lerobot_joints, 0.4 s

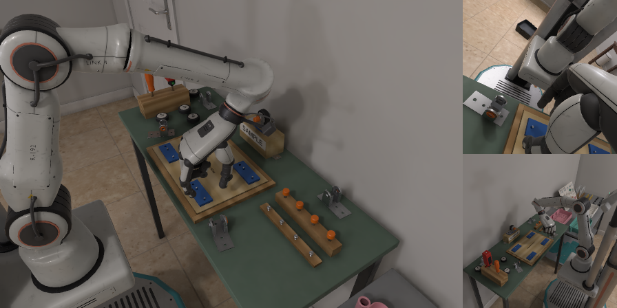R joints 9 13 102 -45 129 134, 426 -74 87, -1 1 -100, -99 17 1, 39, tips 21 25 176, 22 107 178, 9 62 106, -14 57 94, -31 56 84. Torso joints 356. Base. Camera 185 -621 665, 39 68 -62, 85 -52 -3
{"j1.pos": 8.7, "j2.pos": 13.0, "j3.pos": 101.6, "j4.pos": -45.5, "j5.pos": 128.8, "j6.pos": 134.3, "grip.pos": 28, "thumb_x.pos": 21.4, "thumb_y.pos": 24.8, "thumb_z.pos": 176.4, "index_x.pos": 21.7, "index_y.pos": 107.5, "index_z.pos": 177.8, "middle_x.pos": 8.9, "middle_y.pos": 61.8, "middle_z.pos": 105.6, "ring_x.pos": -14.0, "ring_y.pos": 57.2, "ring_z.pos": 93.7, "little_x.pos": -30.6, "little_y.pos": 55.6, "little_z.pos": 84.3, "t1.pos": 356.4, "forward.pos": 0.0, "left.pos": 0.0, "turn_left.pos": 0.0}

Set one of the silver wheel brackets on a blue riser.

{"j1.pos": 14.8, "j2.pos": 14.5, "j3.pos": 98.7, "j4.pos": -50.1, "j5.pos": 130.8, "j6.pos": 128.8, "grip.pos": 28, "thumb_x.pos": 21.5, "thumb_y.pos": 24.9, "thumb_z.pos": 176.7, "index_x.pos": 21.7, "index_y.pos": 107.6, "index_z.pos": 178.0, "middle_x.pos": 8.4, "middle_y.pos": 61.9, "middle_z.pos": 105.3, "ring_x.pos": -14.0, "ring_y.pos": 57.3, "ring_z.pos": 93.8, "little_x.pos": -29.6, "little_y.pos": 55.7, "little_z.pos": 84.4, "t1.pos": 356.4, "forward.pos": -0.1, "left.pos": 0.0, "turn_left.pos": 0.0}
